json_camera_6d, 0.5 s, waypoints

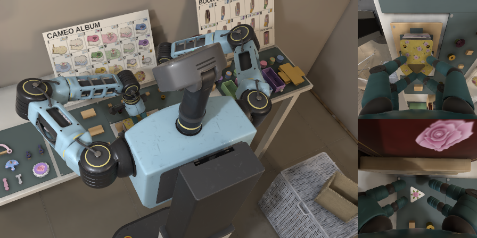R 7 -160 1582, 25 39 89, 49 74 -46, 36, tips 19 -26 110, 19 26 111, -19 26 111, -19 -26 111. L -153 -1 1387, 7 52 85, -45 -74 49, 37, tips 19 25 131, 19 -29 132, -19 -8 127, -19 6 127. Base. Camera 1204, 12 -59 -80
{"right": {"position": [0.007, -0.160, 1.582], "rotation": [0.836, -0.549, 0.002, 0.487, 0.740, -0.464], "gripper": 0.036, "thumb": [0.019, -0.026, 0.110], "index": [0.019, 0.026, 0.111], "middle": [-0.019, 0.026, 0.111], "ring": [-0.019, -0.026, 0.111]}, "left": {"position": [-0.153, -0.001, 1.387], "rotation": [-0.889, 0.418, -0.188, -0.453, -0.743, 0.492], "gripper": 0.037, "thumb": [0.019, 0.025, 0.131], "index": [0.019, -0.029, 0.132], "middle": [-0.019, -0.008, 0.127], "ring": [-0.019, 0.006, 0.127]}, "base": [0.000, 0.000, 0.000]}

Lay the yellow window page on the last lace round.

{"right": {"position": [0.007, -0.160, 1.582], "rotation": [0.836, -0.549, 0.002, 0.487, 0.740, -0.464], "gripper": 0.037, "thumb": [0.019, -0.027, 0.111], "index": [0.019, 0.026, 0.111], "middle": [-0.019, 0.026, 0.111], "ring": [-0.019, -0.026, 0.111]}, "left": {"position": [-0.155, 0.005, 1.395], "rotation": [-0.889, 0.418, -0.188, -0.454, -0.743, 0.492], "gripper": 0.022, "thumb": [0.018, 0.012, 0.127], "index": [0.019, -0.007, 0.127], "middle": [-0.019, -0.005, 0.126], "ring": [-0.019, 0.005, 0.126]}, "base": [0.000, 0.000, 0.000]}
